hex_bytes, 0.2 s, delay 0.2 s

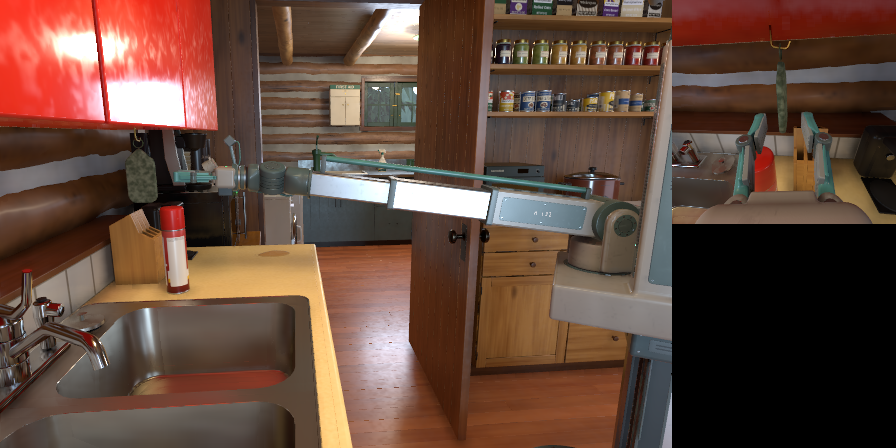R -392 98 1080, -98 -5 -18, -18 0 98, 45. Base. Camera 1300, 0 20 98, 100 0 0

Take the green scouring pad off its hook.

7FB7FF91480080080088C800800800
